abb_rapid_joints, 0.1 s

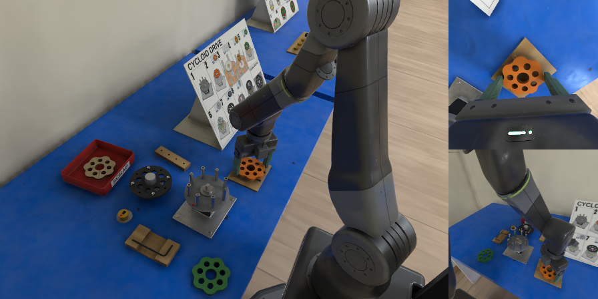R joints 24 36 107 0 37 18, 388 -217 30, 0 0 -100, -67 -74 0, 88. Torso joints 414. Base. Camera 220 444 736, 27 -67 -69, -89 -45 9
MoveAbsJ [23.9,36.0,107.3,-0.2,36.8,18.2], vmax, fine, tool0;
g_MoveTo 88.3;
Set_torso [414.4];
Set_base [0.0,0.0,0.0];

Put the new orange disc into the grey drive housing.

MoveAbsJ [24.1,35.8,107.5,0.3,36.5,17.6], vmax, fine, tool0;
g_MoveTo 48.3;
Set_base [0.0,0.2,0.0];
